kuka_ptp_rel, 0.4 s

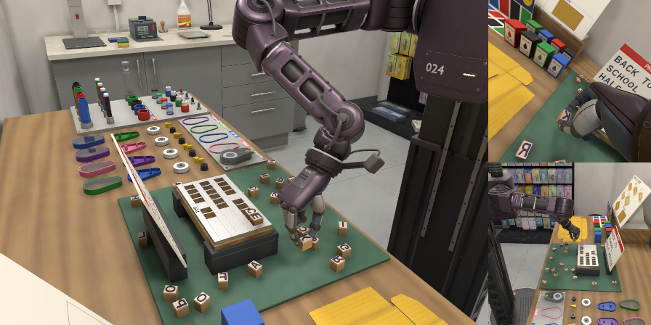R joints 89 26 -124 117 34 -71 128, 459 -35 81, 0 14 -99, 98 -21 -3, 7, tips 13 25 104, 13 52 106, 6 37 53, -8 33 48, -18 34 44. Torso joints 746. Base. Camera 867 297 491, -57 -68 -46, -77 64 0

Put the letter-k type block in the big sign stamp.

PTP_REL {A1 8.20, A2 8.88, A3 -1.79, A4 -1.94, A5 12.15, A6 7.00, A7 -15.02}
GRIP(0.0)
SET_ring({ring_x 0.2, ring_y 0.8, ring_z -0.9})
